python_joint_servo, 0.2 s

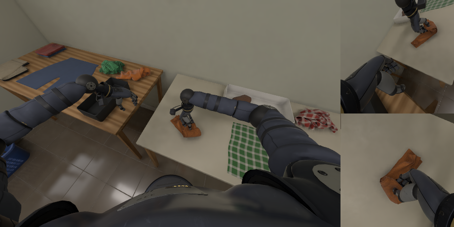R joints 55 34 -77 93 64 -94 24, 423 -174 855, -61 -40 -68, 58 35 -73, 1, tips 19 45 121, 23 63 126, 3 60 125, -13 55 121, -27 57 110. L joints 67 51 -75 98 89 -54 -22, 543 160 976, 0 0 -100, -45 89 0, 50, tips 15 -14 125, 21 -79 125, 4 -79 125, -13 -80 122, -27 -82 109. Torso joints 766. Base. Head -8 55. Camera 122 -10 1467, 57 -8 -82, -14 -99 0
right.servo_j([0.957, 0.592, -1.336, 1.615, 1.122, -1.634, 0.426])
right.gripper.move(0.001)
right.move_thumb(0.019, 0.045, 0.121)
right.move_index(0.023, 0.063, 0.126)
right.move_middle(0.003, 0.060, 0.125)
right.move_ring(-0.013, 0.055, 0.121)
right.move_little(-0.027, 0.057, 0.110)
left.servo_j([1.168, 0.882, -1.312, 1.704, 1.550, -0.939, -0.391])
left.gripper.move(0.050)
left.move_thumb(0.015, -0.014, 0.125)
left.move_index(0.021, -0.079, 0.125)
left.move_middle(0.004, -0.079, 0.125)
left.move_ring(-0.013, -0.080, 0.122)
left.move_little(-0.027, -0.082, 0.109)
torso.move(0.766)
base.move(0.000, 0.000, 0.000)
head.move(-0.139, 0.960)

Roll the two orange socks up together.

right.servo_j([0.971, 0.541, -1.358, 1.539, 1.135, -1.665, 0.359])
right.gripper.move(0.000)
right.move_thumb(0.020, 0.073, 0.105)
right.move_index(0.020, 0.040, 0.117)
right.move_middle(0.004, 0.049, 0.120)
left.move_index(0.021, -0.080, 0.125)
left.move_middle(0.004, -0.080, 0.125)
